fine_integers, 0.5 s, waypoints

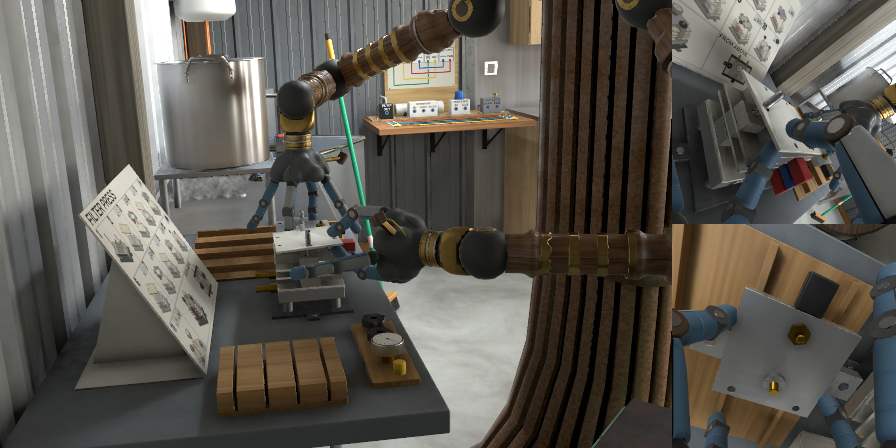R 523 -293 80, 0 0 -100, 68 74 0, 124, tips 0 -74 179, 123 0 175, -1 69 179, -123 0 175. L 592 15 132, 47 -88 -6, 12 0 99, 13, tips 0 16 179, 146 0 158, -1 -16 178, -143 0 160. Base. Camera 1141 1104 484, -43 -86 -25, -89 46 -4
52293,-29296,8021,11383,29271,5,12356,0,-7377,17885,12318,2,17467,-59,6939,17876,-12281,-11,17485,59229,1511,13197,15660,4781,2908,1305,0,1647,17905,14567,0,15764,-130,-1618,17849,-14332,1,15999,0,0,0

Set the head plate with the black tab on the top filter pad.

52376,-29307,9880,11391,29286,-3,10914,0,-4825,17494,12887,2,17115,21,3196,16992,-12877,-10,17059,57992,2660,13015,15713,4759,2942,2308,0,1631,17899,14602,0,15733,218,-2622,18254,-14657,1,15684,12,0,0
